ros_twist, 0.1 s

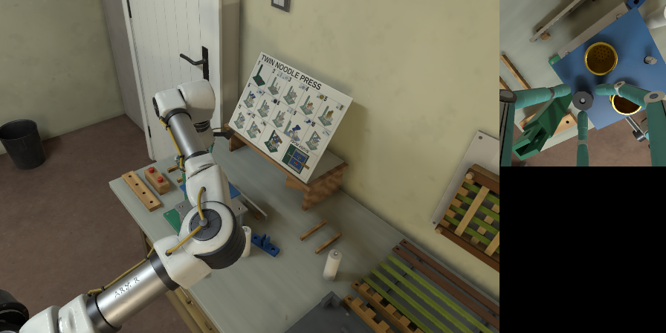R 714 -69 202, 11 12 -99, -97 -18 -13, 39, tips 0 -26 200, 22 13 200, -23 13 199. Base. Camera 114 -640 929, 64 42 -64, 58 -81 4

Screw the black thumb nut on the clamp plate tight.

twist: {linear: {x: -0.004, y: 0.000, z: 0.034}, angular: {x: 0.00, y: 0.00, z: 0.00}}
gripper: {position: 0.037}
thumb: {thumb_x: 0.000, thumb_y: 0.026, thumb_z: 0.004}
index: {index_x: -0.019, index_y: -0.015, index_z: 0.002}
middle: {middle_x: 0.021, middle_y: -0.010, middle_z: 0.000}
cmd_vel: {linear: {x: 0.000, y: 0.000}, angular: {z: 0.00}}
